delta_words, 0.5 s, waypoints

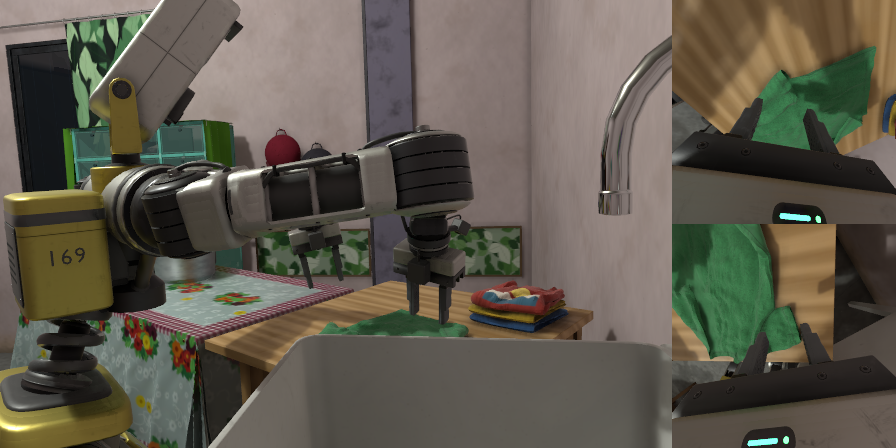R 149 273 920, 2 96 28, 80 15 -58, 46. L -37 268 1193, 18 98 3, 98 -18 13, 58. Base. Camera 400, -1 12 99, 100 5 0

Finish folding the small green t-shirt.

R left 5 down 23 tipnear 6 ccw 7 tipright 1 close 2 L right 19 down 24 away 3 tipnear 6 ccw 23 tipleft 3 close 11 B500500500
